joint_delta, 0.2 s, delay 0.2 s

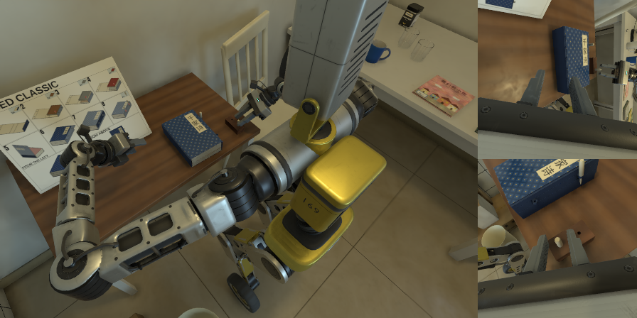R joints 20 59 -40 125 -105 46 -24, 381 -116 61, 30 70 -64, 92 -40 0, 30. L joints 59 80 -66 103 -54 55 -7, 441 274 146, 26 -71 -65, -34 -70 63, 40. Torso joints 344. Base. Camera -126 401 821, 40 -42 -82, -66 -75 6

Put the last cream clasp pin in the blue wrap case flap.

R499497498498496499500470 B500500500
